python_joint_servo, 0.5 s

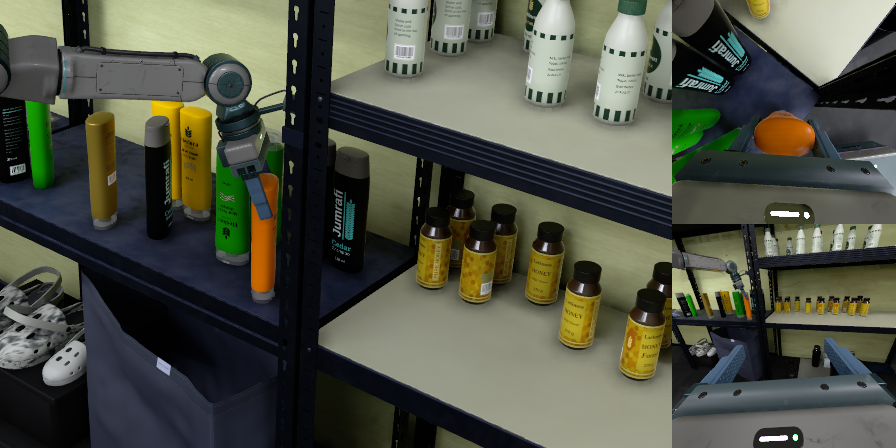R joints -13 29 68 -49 71 -125, 410 -342 208, 53 84 -7, 85 -53 5, 110. L joints 14 26 67 34 -66 -24, 595 479 174, 32 -7 -94, -20 -98 0, 63. Torso joints 886. Camera 433 -1101 945, 15 88 -45, 99 -15 5
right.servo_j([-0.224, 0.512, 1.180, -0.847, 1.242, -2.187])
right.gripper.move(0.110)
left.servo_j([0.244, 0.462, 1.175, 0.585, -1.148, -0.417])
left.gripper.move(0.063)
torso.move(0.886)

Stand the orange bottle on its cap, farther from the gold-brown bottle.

left.servo_j([0.244, 0.463, 1.173, 0.587, -1.148, -0.418])
left.gripper.move(0.089)
